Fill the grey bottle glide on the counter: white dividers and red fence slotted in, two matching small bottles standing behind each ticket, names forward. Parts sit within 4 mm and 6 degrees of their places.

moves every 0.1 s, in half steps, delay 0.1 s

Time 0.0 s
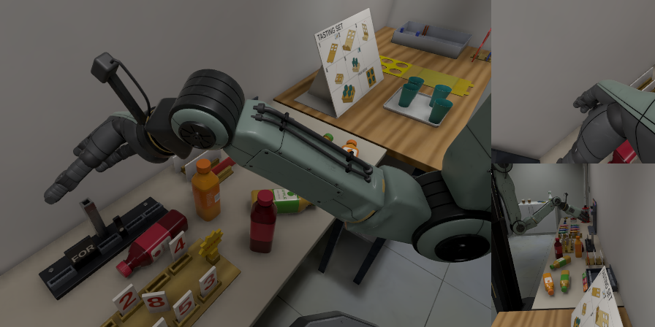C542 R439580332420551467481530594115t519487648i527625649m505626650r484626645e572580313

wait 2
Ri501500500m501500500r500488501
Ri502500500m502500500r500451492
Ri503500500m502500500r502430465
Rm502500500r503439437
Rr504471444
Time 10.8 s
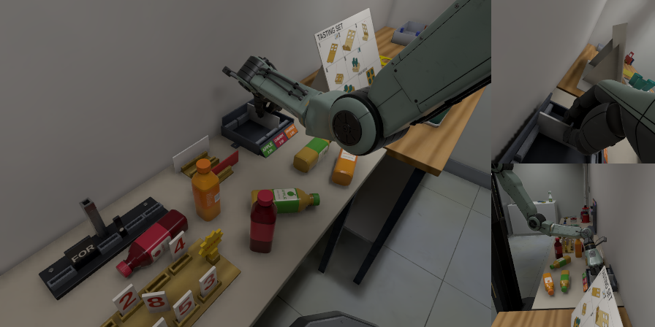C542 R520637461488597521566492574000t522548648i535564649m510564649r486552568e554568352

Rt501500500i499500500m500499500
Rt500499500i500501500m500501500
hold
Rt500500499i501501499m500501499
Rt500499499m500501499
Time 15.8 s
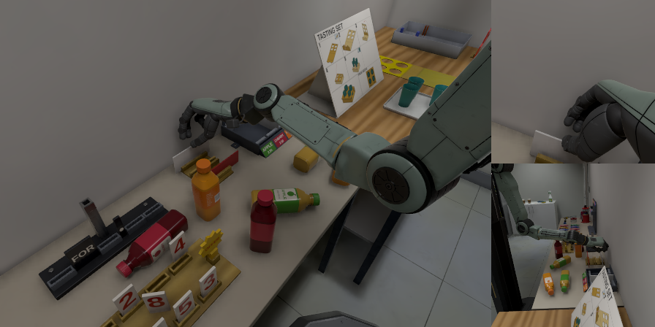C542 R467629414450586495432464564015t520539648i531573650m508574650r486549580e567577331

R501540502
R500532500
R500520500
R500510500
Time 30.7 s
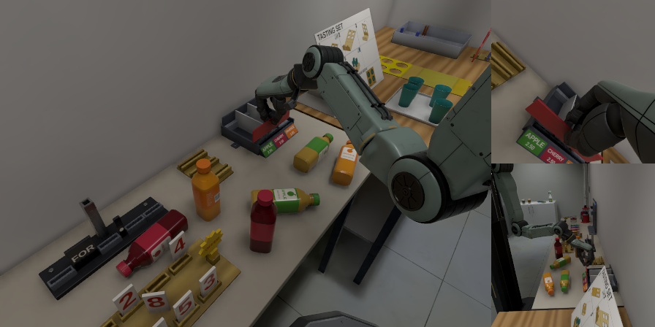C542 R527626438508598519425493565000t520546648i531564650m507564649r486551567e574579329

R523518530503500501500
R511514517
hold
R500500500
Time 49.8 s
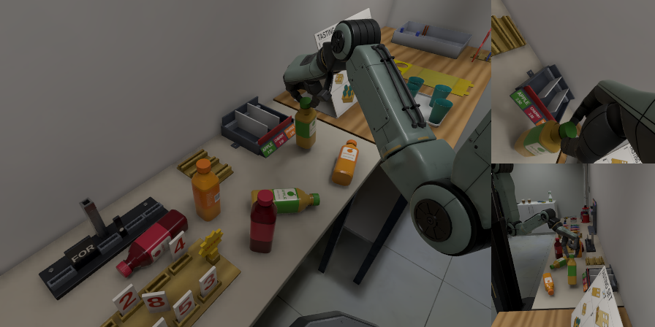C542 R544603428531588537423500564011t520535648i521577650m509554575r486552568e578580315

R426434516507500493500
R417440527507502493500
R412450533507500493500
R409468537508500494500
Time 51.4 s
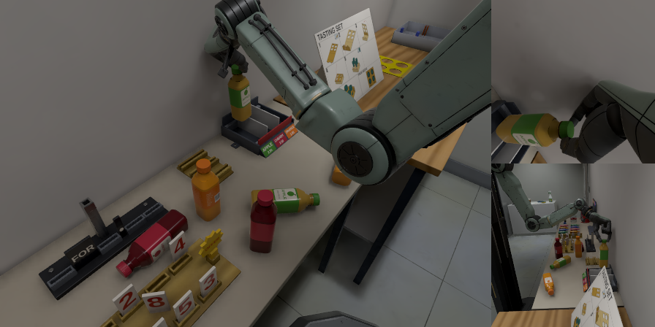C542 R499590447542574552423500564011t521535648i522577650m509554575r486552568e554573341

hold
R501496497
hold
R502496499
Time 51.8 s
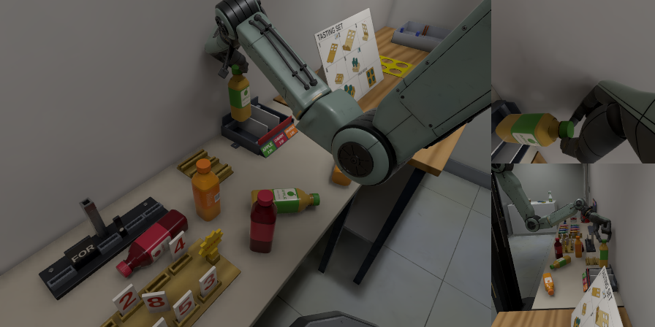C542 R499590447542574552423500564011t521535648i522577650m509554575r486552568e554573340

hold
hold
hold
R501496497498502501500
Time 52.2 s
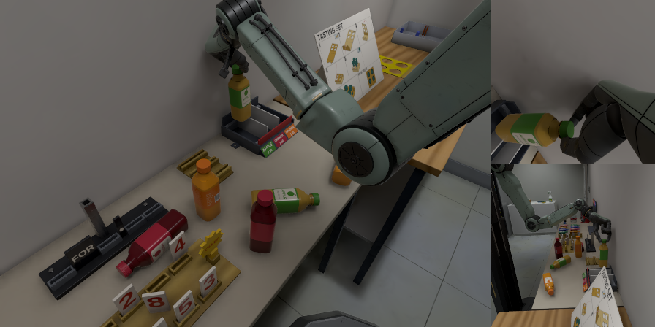C542 R499590447542574552423500564011t521535648i522577650m509554575r486552568e554573340

R502496499495502506500
R503496501492500510500
R503494501493500512500
R503494501495500511500
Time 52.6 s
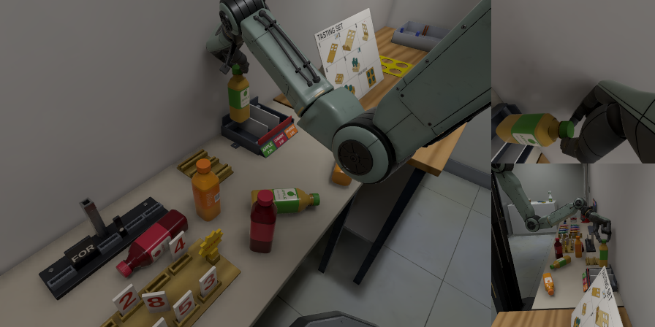C542 R499590447539579548423498564011t521535648i522577650m509554575r486552568e554573341

R500496500496500508500
R500496500496500505500
hold
hold
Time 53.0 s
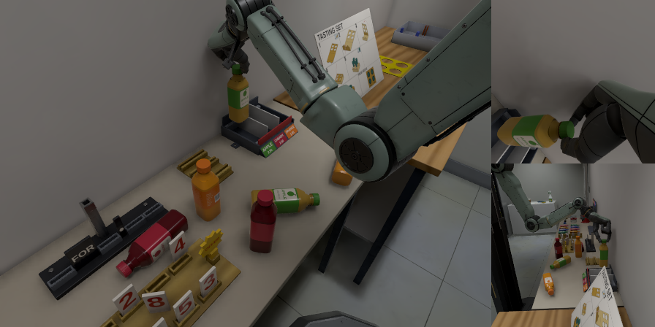C542 R499590447535582546424496564011t520535648i522577650m509554575r486552568e555573342

hold
R502496499
R502496499498500501500
R503498501498502504500
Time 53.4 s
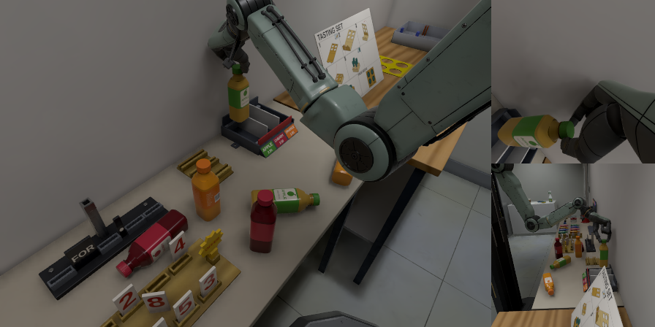C542 R499590447535582546424496564011t520535648i522577650m509554575r486552568e555573342

R504502502
R504508499499500503500
R504516499499500503500
R504526502
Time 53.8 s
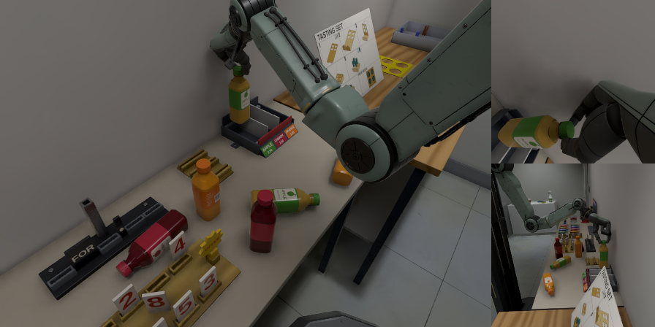C542 R500592448533583544424495565011t520535648i522577650m509554575r486552568e556573342

R503536505
R502542503
R503542501501500502500
R501536497503500505500
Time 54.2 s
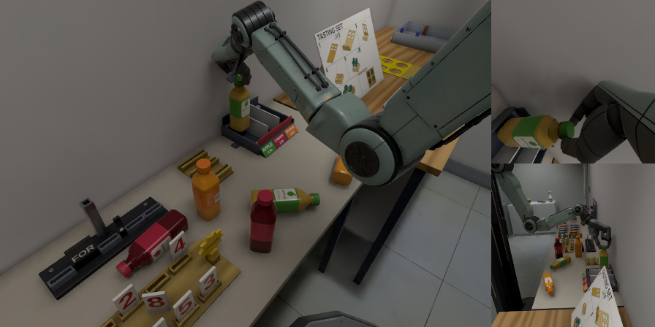C542 R501602449533584544424495565011t520535648i522577650m509554575r486552568e558574340

R501526494504500507500
R501516494505500504500
R501508497504500502500
hold
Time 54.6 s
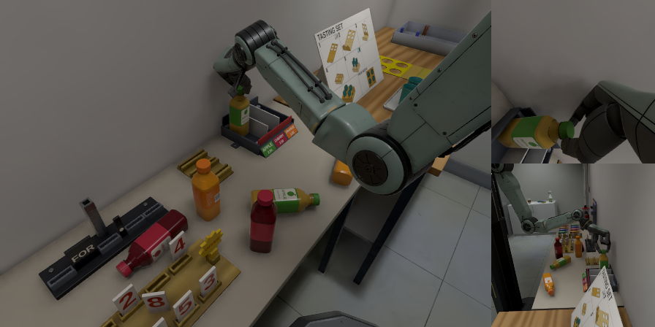C542 R501606448530583547425491565011t520535648i522577650m509554575r486552568e560575338

hold
R500500500t502516495i502484495
Rt500505499i500495499
R502500499t500499500i500501500
hold
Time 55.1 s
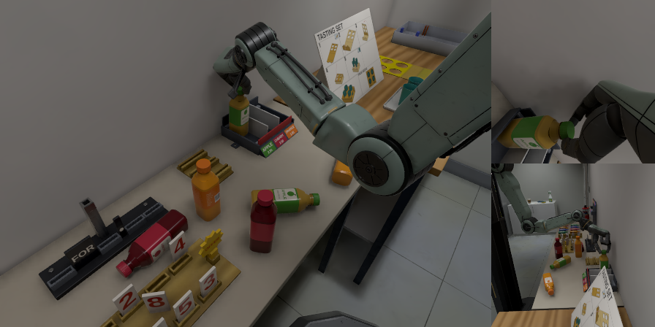C542 R500607449530583547425490565012t519534648i521578650m509554575r486552568e560575337

Rt500499500
Ri500500499
Rt500497500i500502500
Rt501496500
Rt501497500i500502500
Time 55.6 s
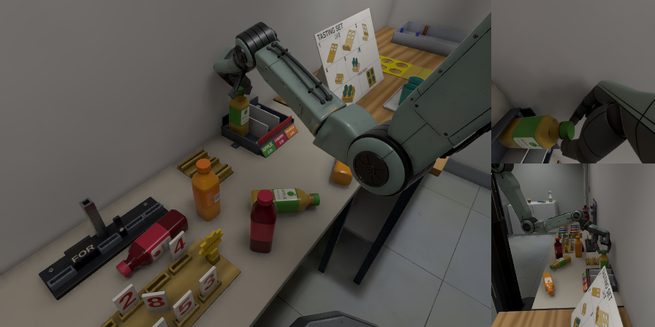C542 R501607448530583547425490565015t519533648i521580650m509554575r486552568e560575337

Rt500499500
hold
hold
Ri500498500
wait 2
Ri500498499
Ri500498499
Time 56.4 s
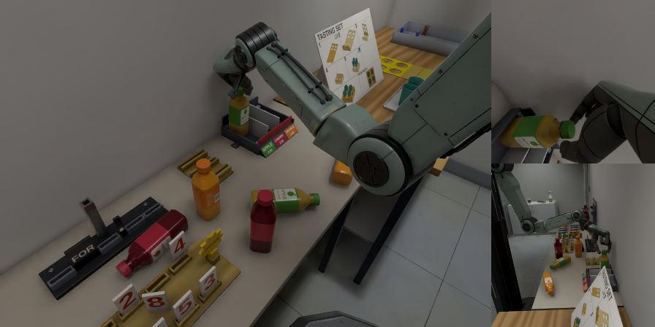C542 R501607448530583547425490565019t519530648i521583650m509554575r486552568e560575337

R497500499i500498499
hold
hold
hold
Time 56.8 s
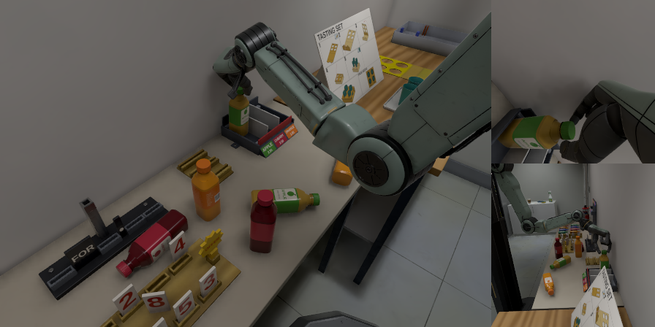C542 R500607448530583547425490565019t519530648i521581649m509554575r486552568e560575337

R502482499
R507464500497500502500
R538466499486496507500i501499501
R573480497476492511500i500500501m500499503r500499503
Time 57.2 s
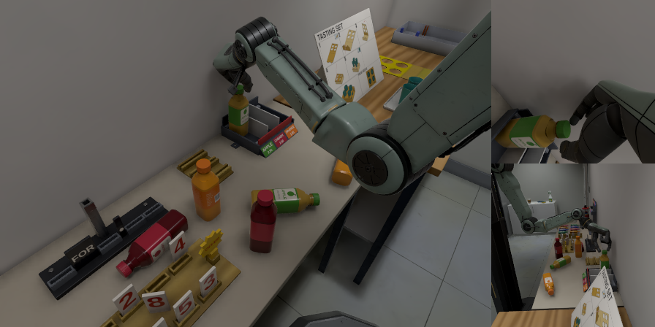C542 R502602448528584545425491565018t519530648i521581649m509554575r486552568e561575338

R596502493471490515500i499502500m500499507r500499506
R604520490470490516500t500499500m499500508r500499506
R606530489468490517500i499502500m499500507r500499507
R605536487468490517500m500500503r500499505
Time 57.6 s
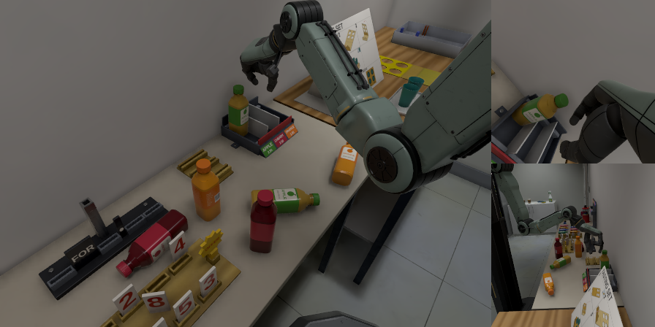C542 R519603446517594531421495561019t519530648i521582649m508553581r486550573e568576338

R605538487468490514500m500500503r500498505
R605538487468490514500m500500503
R605538487467490515500
R605540487467490515500m500500503
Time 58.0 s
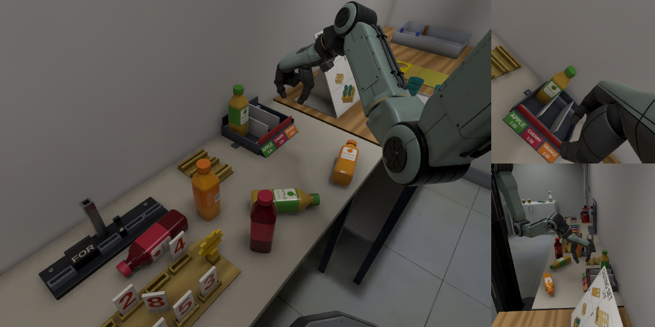C542 R541611442504600509417498555020t519529648i520583650m508553586r486548579e576576342

R603540488468490514500
R601540489470490513500m500500502
R594538489470490513500
R588536491472492512500
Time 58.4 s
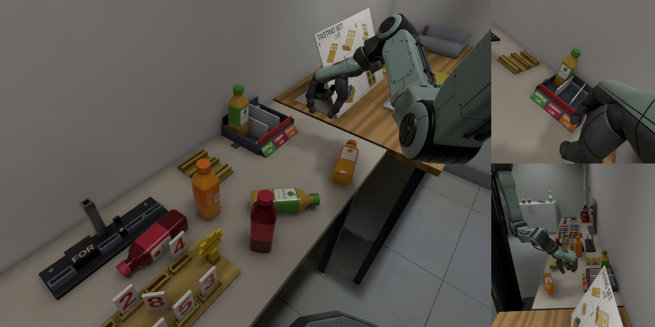C542 R563620438492599486413500548020t519529648i520583650m508553589r486548579e585572351

R578532491478492510500
R565528492481494508500
R556526493481494508500
R546526493483494507500
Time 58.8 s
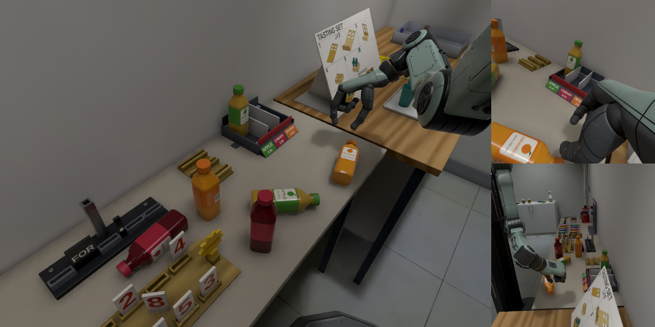C542 R582628435484593466410500543020t519529648i520583650m508553589r486548579e597562367

R533530495486496505500
R517524496491496501500
R505510497497498499500
hold
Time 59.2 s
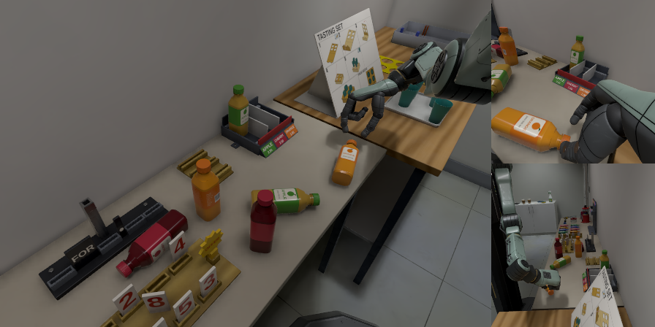C542 R588633434481588457408500540020t519529648i520583650m508553589r486548579e601556374

hold
R499502498t500499500i499501500
R499514498t500497500i499503500
R498528497
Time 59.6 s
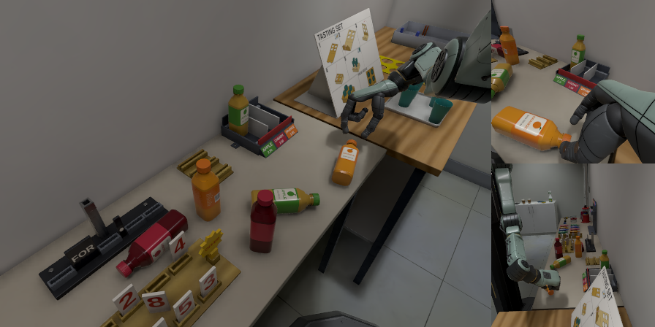C542 R588633433482589457408500540020t519529648i520584650m508553589r486548579e601556374

R497538495
R497540495
R498532497
R498522497
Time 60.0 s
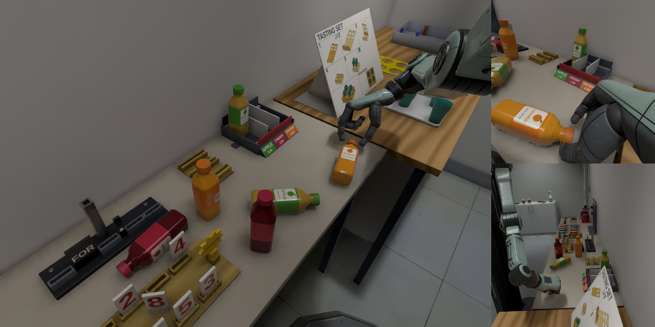C542 R587641432482588457408500540024t519526648i519586650m508553589r486548579e602554377

R499512498
hold
hold
hold
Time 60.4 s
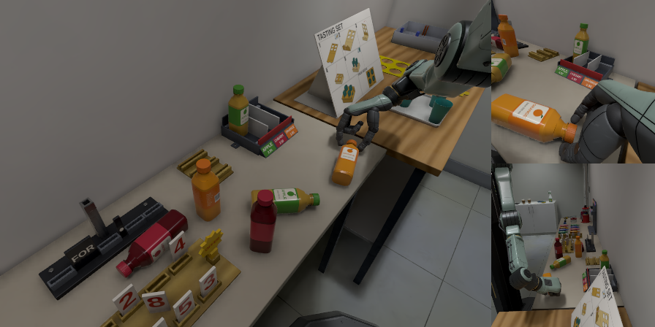C542 R587644432482588457408500540024t519526648i519586650m508553589r486548579e603552379

Rt500501500i500498500
Rt501505500i501495500
Rt501508500i501492500
Rt500511500i501490500
Rt500501500i500498499
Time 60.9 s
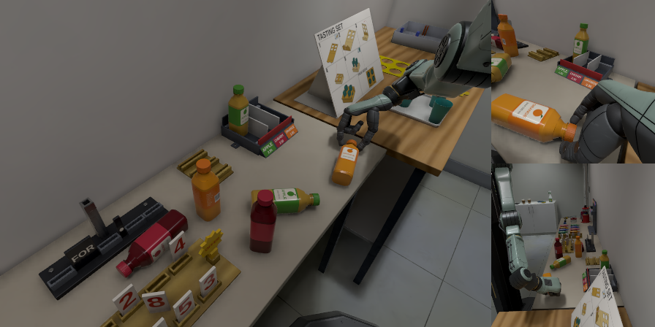C542 R587644432482589457408500540018t520530648i520582650m508553589r486548579e603552378

Rt501506498i501493497m500500498r500501498
Rt501514496i502484495m500500496r500500496
Rt502520494i503481494
R501498502m500500496r500500497
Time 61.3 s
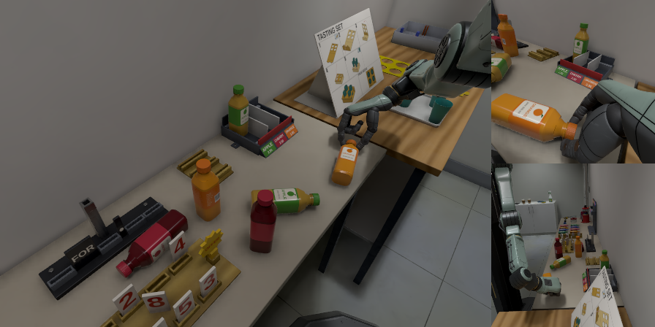C542 R587644432482589457408500540013t520533648i521578649m508553588r486549578e603552378

R500492500504498499500t502521494i503481494m500500496r500500497
R497484499508498497500m500500496r500500497
R495478496511498495500m500500496r500501497
R493474497514496495500t502520494m500500496r500501497
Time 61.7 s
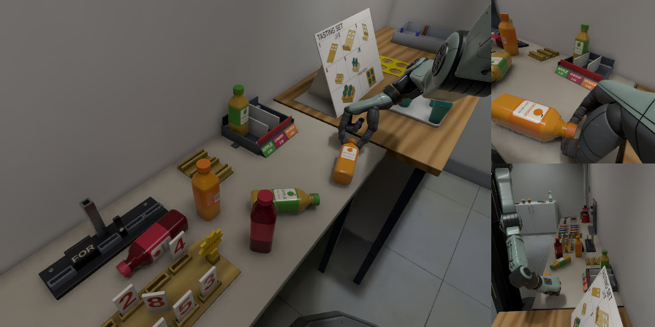C542 R587642432483590460408500539012t520534648i521577649m508553582r486548573e601556374

R491470497515496494500
R489466498519494492500m500500497r500501497
R487464495522492493500
R484460494524490493500m500501497r500501498
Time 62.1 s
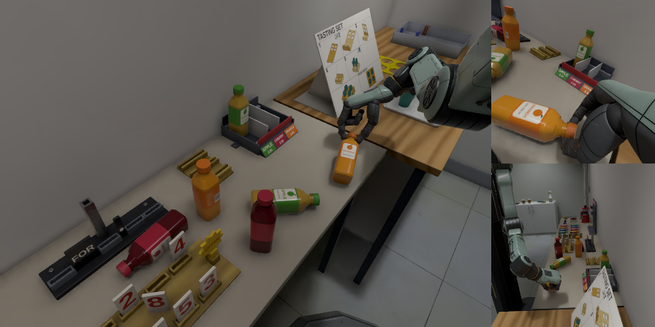C542 R585636432489595471407500536012t520534648i521577649m508553578r486550570e596565362

R480456492528488491500r500501498
R477454491529486490500
R477456487530482491500
R478460486532482493500
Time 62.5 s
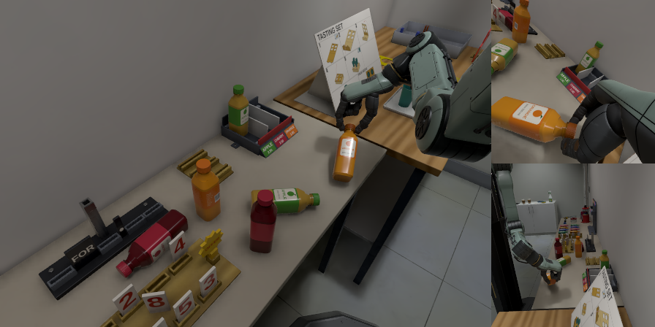C542 R581627431498600491404500528012t519534648i521577649m508554576r486551568e590572350

R480464485533482495500
R480466482531480496500
R482470481531480496500
R484474480532482498500
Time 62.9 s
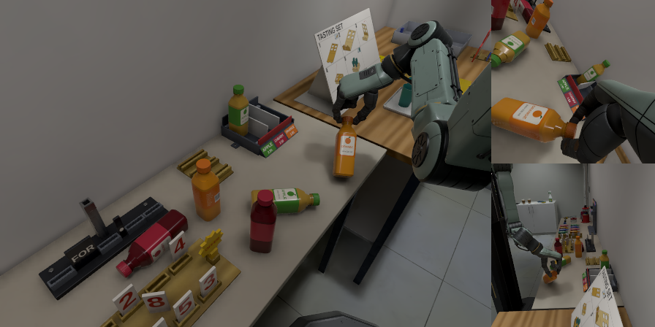C542 R577619429502599516401500513012t520534648i521577649m508554575r486551567e586576338

R487478477530480499500
R491480477532480500500
R496482476532480500500
R499484474530478501500
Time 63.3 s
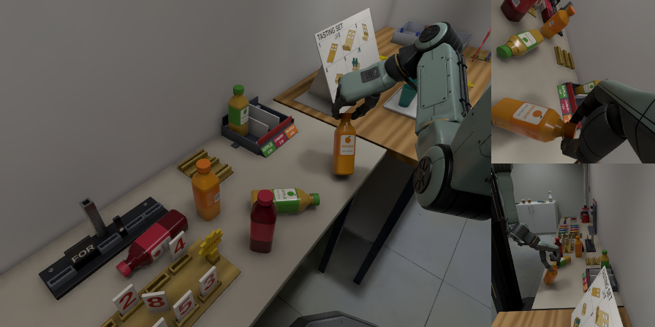C542 R574614425499591541400500499012t520534648i521577649m508554575r486551567e583579326

R502484474529478504500
R506482474531478506500
R511478473531478506500
R510472476528478505500
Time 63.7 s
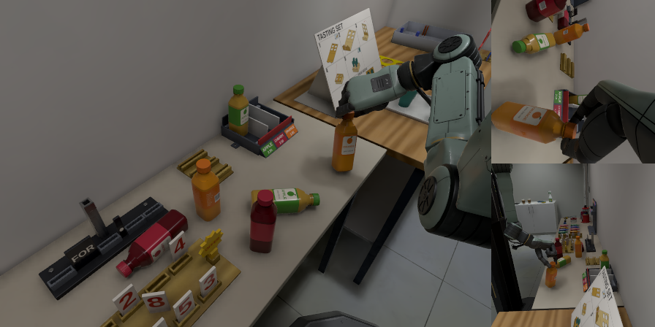C542 R574609419487577562402500480012t520534648i521577649m508554575r486551567e580580315

R504458485522476507500
R492448503516476506500
R464448536509478503500
R439452563505480504500
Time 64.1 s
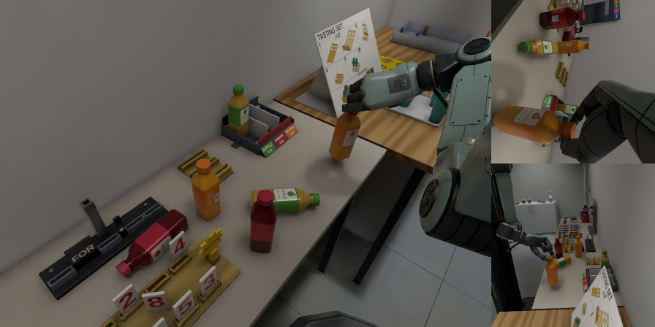C542 R574600418474566570406500465012t521534648i521577649m508554575r486551567e581580316

R430460574502480503500
R426466577502480503500
R425472575504480502500
R425476575505482504500
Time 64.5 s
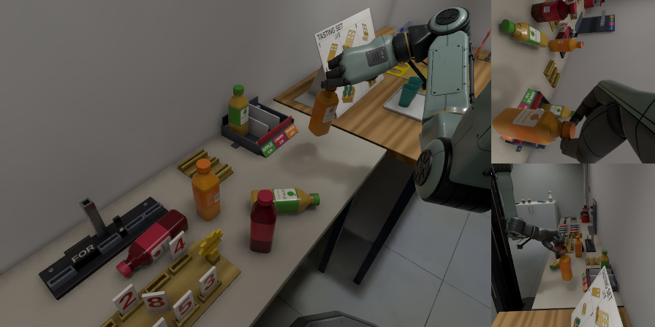C542 R559592433462564567413499451012t521535648i521577649m508554575r486551567e585578333

R426480577503482505500
R425486578502482503500
R423492579504480502500
R426496577504480502500
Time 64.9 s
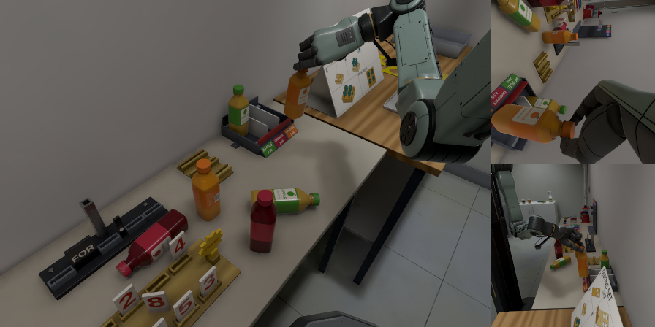C542 R542588450451561562421499439012t521535648i521577649m508554575r486551567e584571353

R430498572504482502500
R439502563504484502500
R452504550504486502500
R466506535504488502500
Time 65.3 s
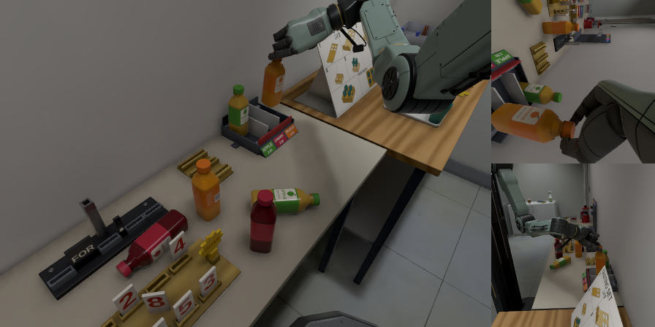C542 R526588465441559556431499428012t521535648i521577649m508554575r486551567e579560372

R482508520503492501500
R494508509
hold
R500498500500500500500
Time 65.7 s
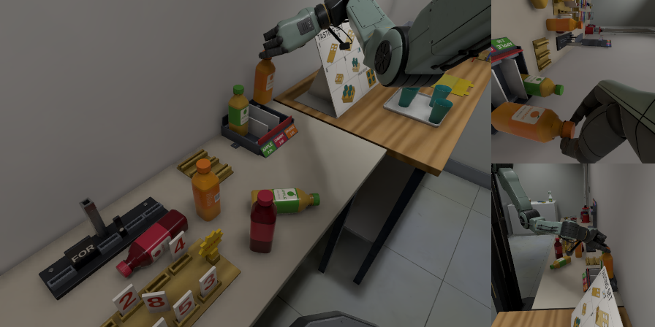C542 R520590471437557553436500423012t521535648i521577649m508554575r486551567e577554380

Rt499519494r500501500
hold
hold
R502498499499500498500
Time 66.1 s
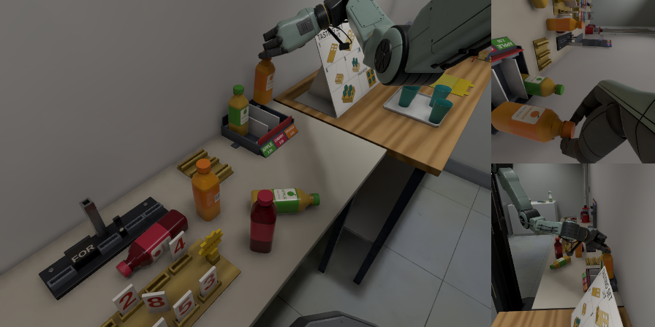C542 R520590471437557552436500423012t520535648i521577649m508554575r486552567e577554380

R502498499498500497500
R500496500496498493500
R498494501493498493500
R498494501492498491500
